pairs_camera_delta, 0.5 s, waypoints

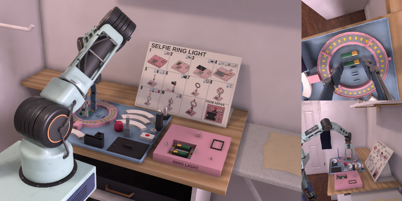R -260 33 1494, -5 89 45, 35 -41 84, 57. Base. Camera 754, 5 -89 -45

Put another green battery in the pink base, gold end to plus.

position x=-1 y=+1 z=+0 rotation rx=+0.1 ry=+0.0 rz=+0.0 grip=-40 | base forward=+0 left=+0 turn_left=+0.0
